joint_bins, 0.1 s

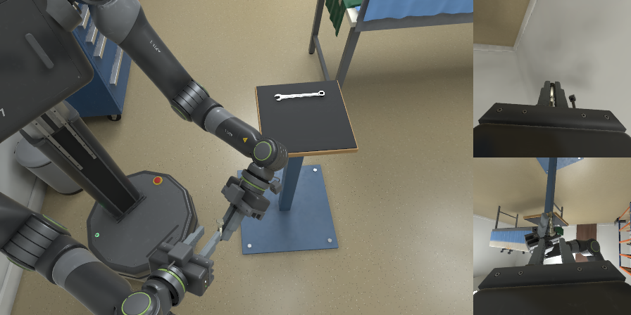R joints 40 -6 68 60 -100 -87, 554 59 195, -22 84 -50, -93 -34 -15, 28. L joints 24 11 79 -109 88 77, 558 97 129, 8 -86 -50, 90 -15 40, 8. Torso joints 819. Camera 751 -19 824, -38 35 -86, 74 67 -5

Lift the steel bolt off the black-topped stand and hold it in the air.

128 128 128 128 128 128 66 128 128 128 128 128 128 0 128
